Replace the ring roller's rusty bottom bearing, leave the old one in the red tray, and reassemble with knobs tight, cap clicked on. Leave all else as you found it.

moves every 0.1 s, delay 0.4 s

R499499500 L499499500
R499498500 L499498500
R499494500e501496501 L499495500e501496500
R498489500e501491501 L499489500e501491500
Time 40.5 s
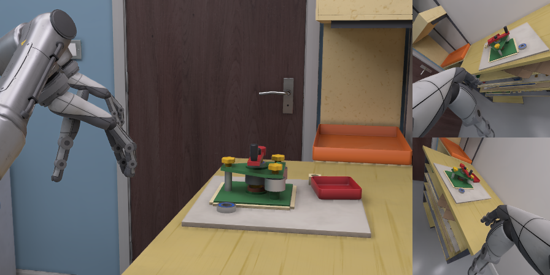C511 R450562491500600500594500535104t509490633i525612635m507613635r489613631e424551406 L426562614500600500406500465103t509510633i525388635m507387635r489387631e345552661

R498484500e501485501 L498484500e501486500
R498480500e501481501 L498480500e501482500
R499476500e501478501 L499475500e501478499
R499473500e502478503 L499473500e503477498
R499474500e502479503 L499474500e503478499
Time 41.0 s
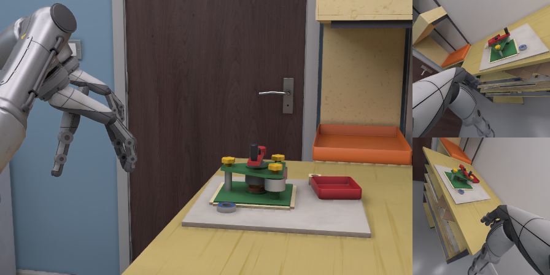C511 R450558491500600500594500535104t509490633i525612635m507613635r489613631e424548406 L426559614500600500406500465103t509510633i525388635m507387635r489387631e345548661

R499476500e501479501 L499476500e502479499
R499480500e501481501 L499480500e501481500
R499478500e501480501 L498478500e501480500
R499478500e501480501 L499478500e501479500
R499477500e501479501 L499477500e501479499
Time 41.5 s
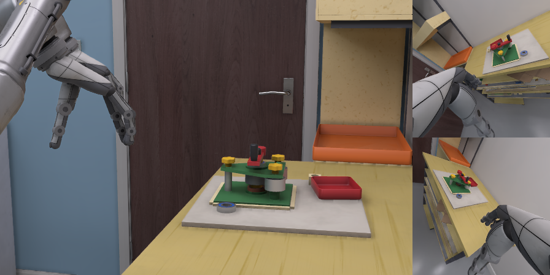C511 R450545491500600500594500535104t509490633i525612635m507613635r489613631e424536406 L426546614500600500406500465103t509510633i525388635m507387635r489387631e346536661

R499480500e501482501 L499480499e502482500
R499479500e501481501 L498479500e502481500
R498478500e501480501 L499478500e501480500
R498478500e501480501 L499478500e501480499
R499481500e501483501 L498481500e501483500
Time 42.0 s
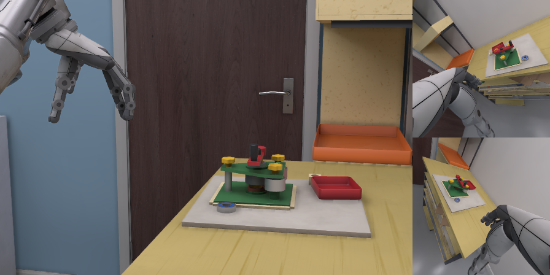C511 R450534491500600500594500535104t509490633i525612635m507613635r489613631e424525406 L426535614500600500406500465103t509510633i525388635m507387635r489387631e346525661

R499480500e501482501 L498481500e501483500
R499480500e501482501 L499480500e502482500
R499479500e501481501 L499479500e502481499
R499480500e501482501 L499480500e502482500
R498479500e501481501 L499479500e501481500
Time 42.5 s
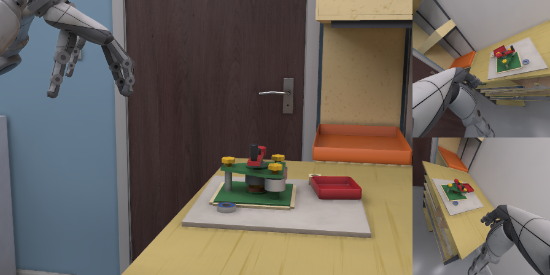C511 R450524492500600500594500535104t509490633i525612635m507613635r489613631e424514406 L426525614500600500406500465103t509510633i525388635m507387635r489387631e345515661

R498480500e501482501 L499479500e501481500
R498481500e501483501 L498481500e501482500
R499480500e501482501 L498481499e502483500
R499480500e501481501 L499480500e502482500
R499480500e501481500 L499480500e501481500
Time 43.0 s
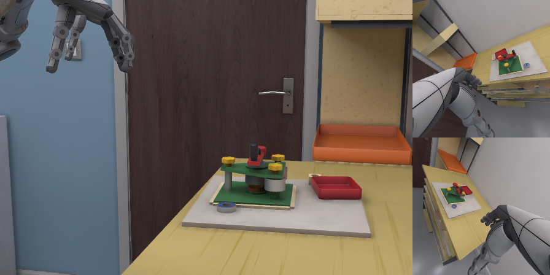C511 R450514492500600500594500535104t509490633i525612635m507613635r489613631e424504406 L426514614500600500406500465103t509510633i525388635m507387635r489387631e346505661

R498483500e500483499 L498483500e500482501
R498488499e500488500 L498488500e500487501
R499494499e501496500 L499494500
Re501499501
hold
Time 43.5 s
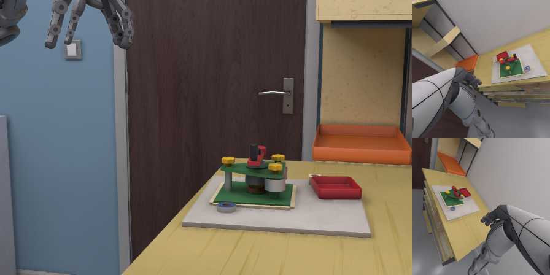C511 R450504492500600500594500535104t509490633i525612635m507613635r489613631e424494406 L426505614500600500406500465103t509510633i525388635m507387635r489387631e345495661

hold
hold
hold
R498498500 B501501499
B505505496
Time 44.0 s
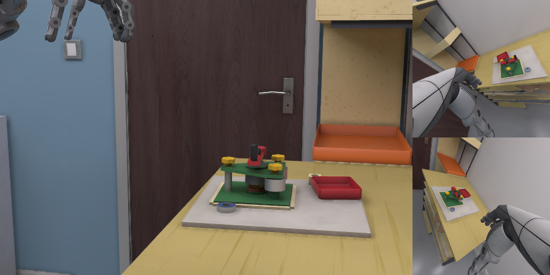C511 R451503491500600500594500535104t509490633i525612635m507613635r489613631e424492405 L426503614500600500406500465103t509510633i525388635m507387635r489387631e345493661

B511511492
B517517487
L500501504 B523523483
B528528479
B533532476
B537536473
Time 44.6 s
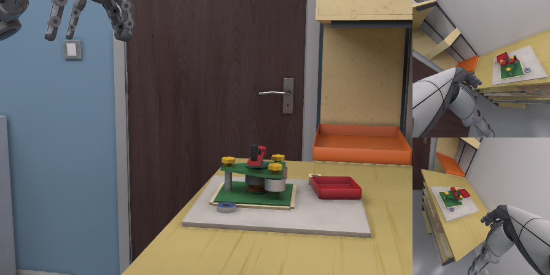C511 R451502492500600500594500534104t509490633i525612635m507613635r489613631e424492408 L429503615500600500406500466103t509510633i525388635m507387635r489387631e351493666

B542540470
B545543467
B548546464
B550548463
B552549462
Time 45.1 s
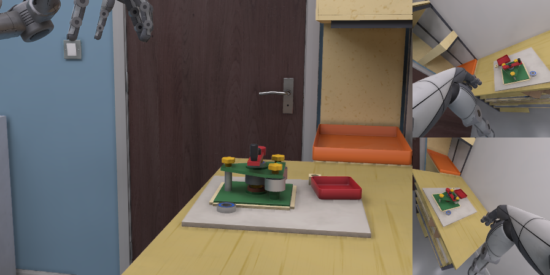C511 R460503501500600500597500526104t509490633i525612635m507613635r489613631e425492420 L448503625500600500403500474103t509510633i525388635m507387635r489387631e375493683

R498499500 B554551461
B555552460
B554551461
B553550461
B551549462
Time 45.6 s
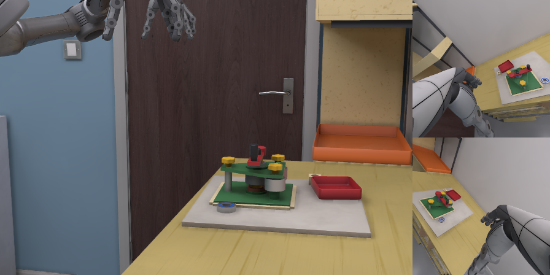C511 R474502513500600500599500513104t509490633i525612635m507613635r489613631e429492438 L478503638500600500401500487103t509510633i525388635m507387635r489387631e415493705

B550547463
B547544466
B544542468
B539539471
B535534474
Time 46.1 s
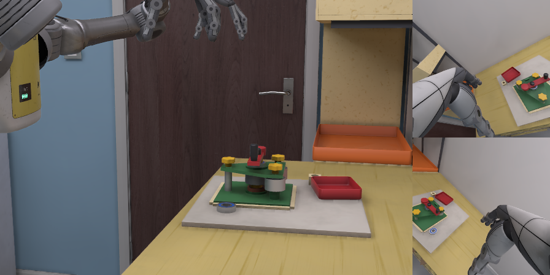C511 R490503524500600500600500499104t509490633i525612635m507613635r489613631e435492455 L512503646500600500400500501103t509510633i525388635m507387635r489387631e459493721

B530529478
B525525481
B520520485
B515514489
B509508494
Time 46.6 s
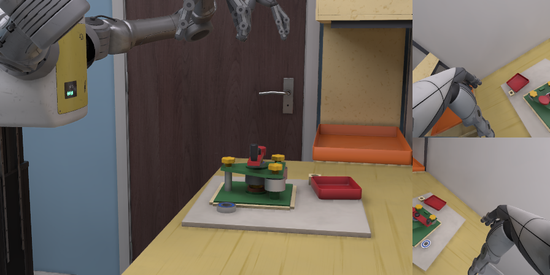C511 R504503530500600500599500488104t509490633i525612635m507613635r489613631e441492466 L539503650500600500401500512103t509510633i525388635m507387635r489387631e492493730

hold
hold
hold
hold
hold
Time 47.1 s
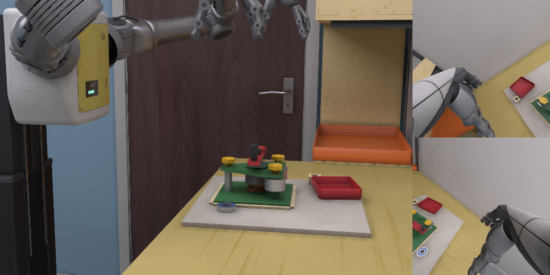C511 R510503532500600500599500484104t509490633i525612635m507613635r489613631e443492470 L550504650500600500401500516103t509510633i525388635m507387635r489387631e503493732

hold
R499499501i499500500m500497500
Ri497500500m499479497r499486501
Ri494500500m499449481r499458493
Ri493500499m500442455r500436464
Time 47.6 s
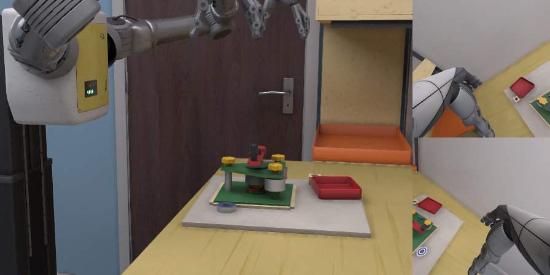C511 R509503531500600500599500484104t509490633i525612635m507613635r489613631e443492470 L549503650500600500401500516103t509510633i525388635m507387635r489387631e503493731

Rm501461452r501450445
Rm501486467r502475454
Rr501495479
Rm500499496r501499493
Rr500501495
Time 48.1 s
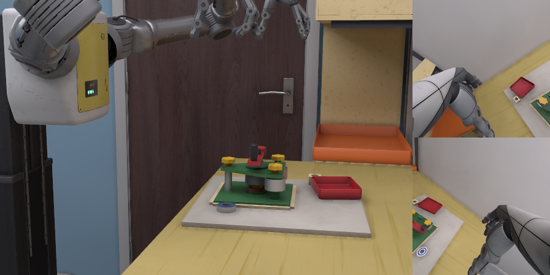C511 R509502532500600500599500484076t509490633i518612634m505553603r488555609e443492470 L549503650500600500401500516103t509510633i525388635m507387635r489387631e503493731

hold
hold
hold
hold
hold
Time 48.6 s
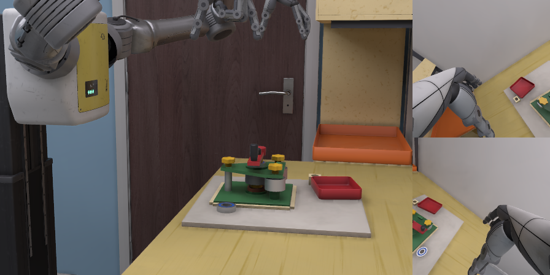C511 R509502532500600500599500484074t509490633i517612634m506547581r489543573e443492470 L549503650500600500401500516103t509510633i525388635m507387635r489387631e503493731

Lr499517501
Lr499546491
Li501500500r500566460
Lr501548443
Lr502520453
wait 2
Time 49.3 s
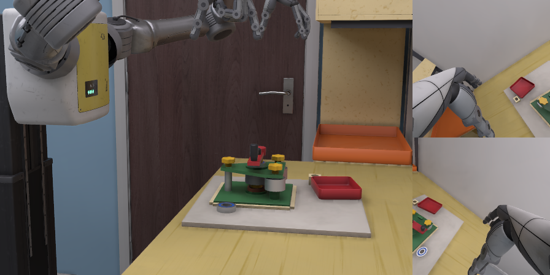C511 R509502532500600500599500484074t509490633i517612634m506547581r489544572e443492470 L549503650500600500401500516103t509510633i525388635m507387635r488437619e503493731

Lr500500498
hold
hold
hold
hold
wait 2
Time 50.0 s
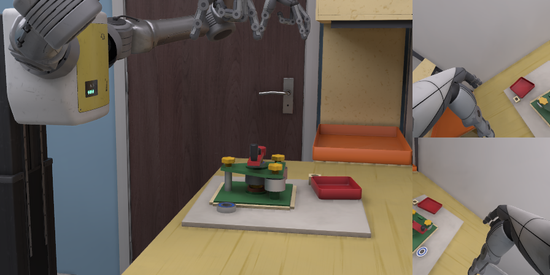C511 R509502532500600500599500484074t509490633i517612634m506547581r489544572e443492470 L549503650500600500401500516103t509510633i526388635m507387635r489457571e503493731

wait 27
R499502503500504500500t500504501i499493502 L498502502500498501500t501496501i500502501m500502500e500498499
R500505505500508500500t501507501i499489502e505493503 L498506503500495502500t501493501i500506501m500505500e498494501
R501510510500516500500t502510500i500487501e509484506 L498512505501489505500t501491500i500509500m500508500e496487502
R501514515500524499500t501510500i500489500e517478511 L498517508500484508500t502490500i500508499m500510500e496485500
R502521520500532499500t501510500i500491500e529473519 L497525511500479511500t502490500i500505498m500511500e495485501
R503525524499539500500t502510500i500490500e540469528 L497530513499475512500t502490500i500505499m500511500e497487500
R504528526499543500500t502510500i500489500e547467538 L498533515498472513500t502490500i500507500m500511500e497488501
R504529527499545500500t502510500i500490500e546463545 L497534516496472514500t502489500i500510500m500511500e498497503
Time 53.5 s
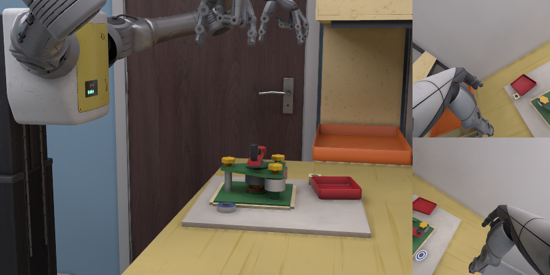C511 R509507535500600500593500462055t510501634i516598636m506547581r489544572e447486473 L548508651493600500400493502086t510500634i526398636m506396635r489456571e501488732

R504529526500546500500t501509500i500496500e543464549 L496534516495472513500t502490500i500511500m500511500e498506505
R503529526499546500500t500503500i500497500e541471552 L495535516494472512500t502490500i500511500m500511500
R503530526499546500500t500501500e538478553 L495535515492471512500t501491500i500510500m500511500
R503531525499546500500t500501500e532482551 L494535515491471511500t500497500i500510500m500505500
R503530524500546500500t500503500e527485549 L494534515490472510500t500498500i500505500m500504500
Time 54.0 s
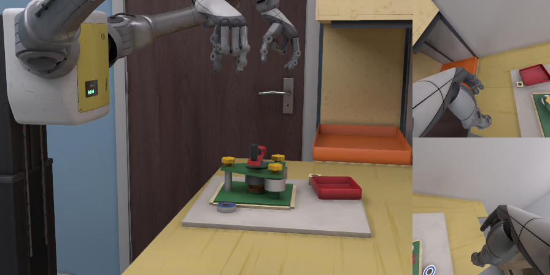C511 R512522548500600500541500409033t513516634i516583636m506547581r489544572e468468493 L546526658472595486415469457055t513484634i526410635m506414635r489456571e499485734

R503530524500546500500t500505499i500494499m500500499r500500499e523489547 L493534515489472509500t500498500i500504500
R503530524500546500500t500502500i500500499e521496542 L493534515488472507500t500491499i500503500m500505499r500500499
R504530524500545499500i500501500e521512529 L492533514488473506500t500501500i500501500m501500500r499500500e481518521
R504530523501544499500e520526514 L493528512490477504500t500498500i500502500m500501500r499500500
R503530522502542500500m500500501r500500501e517532505 L494523508492481503500t500502500i500500501m500498500r500500501
